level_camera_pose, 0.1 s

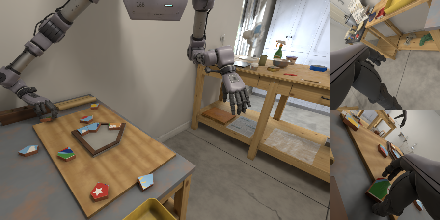R -589 456 775, 22 95 -22, 95 -26 -15, 66, tips 15 7 124, 24 87 125, 5 88 125, -11 40 66, -27 37 59. L 294 324 687, 19 98 3, -10 -1 100, 96, tips 15 12 123, 26 -105 124, 5 -106 125, -16 -106 122, -40 -102 103. Base. Camera 485, 1 46 89, 100 -3 0
R353614444522595478595474485066t500500500i500500500m500500500r500500500l500500500 L574581422519598503490499600096t500500500i500500500m500500500r500500500l500500500 B500500500

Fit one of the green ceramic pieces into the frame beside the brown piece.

R353614444522595478595474485061t500504500i500496500m500497500
